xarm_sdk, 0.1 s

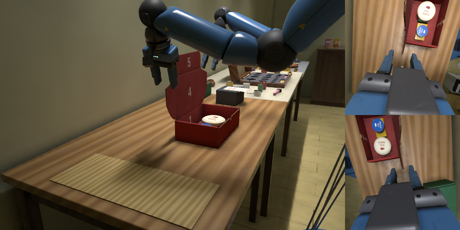R 628 -165 224, 11 42 -90, 99 -1 12, 35. L 631 199 224, 10 -43 -90, -99 1 -11, 48. Base. Camera 204 945 396, 45 -83 -31, -88 -47 -2
right.set_servo_cartesian([628.1, -165.0, 224.4, 172.6, -24.6, 92.7])
right.set_gripper_position(317)
left.set_servo_cartesian([631.0, 198.5, 223.9, -172.7, -25.2, -93.7])
left.set_gripper_position(431)
base.move(0.0, 0.0, 0.0)

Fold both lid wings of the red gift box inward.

right.set_servo_cartesian([628.1, -165.3, 224.3, 172.6, -24.6, 92.6])
left.set_servo_cartesian([631.2, 198.4, 223.8, -172.4, -24.8, -93.9])
left.set_gripper_position(404)
